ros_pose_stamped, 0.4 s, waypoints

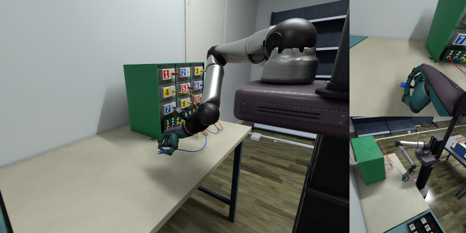R 399 169 84, 18 48 -86, 95 -30 3, 2, tips 18 34 106, 20 56 108, 7 45 62, -10 43 56, -22 42 51. Base. Camera -9 576 418, 61 -73 -31, -77 -63 -3
pose: {position: {x: 0.3992, y: 0.1686, z: 0.0836}, orientation: {x: -0.773, y: -0.575, z: -0.224, w: 0.147}}
gripper: {position: 0.0015}
thumb: {thumb_x: 0.0181, thumb_y: 0.0343, thumb_z: 0.1061}
index: {index_x: 0.0199, index_y: 0.0565, index_z: 0.1080}
middle: {middle_x: 0.0067, middle_y: 0.0452, middle_z: 0.0623}
ring: {ring_x: -0.0099, ring_y: 0.0427, ring_z: 0.0557}
little: {little_x: -0.0217, little_y: 0.0420, little_z: 0.0510}
base: {forward: 0.0000, left: 0.0000, turn_left: 0.000}

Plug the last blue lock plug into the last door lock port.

pose: {position: {x: 0.4007, y: 0.0511, z: 0.1737}, orientation: {x: -0.878, y: -0.395, z: -0.252, w: 0.094}}
gripper: {position: 0.0000}
thumb: {thumb_x: 0.0202, thumb_y: 0.0473, thumb_z: 0.0992}
index: {index_x: 0.0216, index_y: 0.0434, index_z: 0.1001}
middle: {middle_x: 0.0067, middle_y: 0.0444, middle_z: 0.0629}
ring: {ring_x: -0.0104, ring_y: 0.0422, ring_z: 0.0557}
little: {little_x: -0.0212, little_y: 0.0415, little_z: 0.0515}
base: {forward: 0.0002, left: 0.0000, turn_left: 0.000}
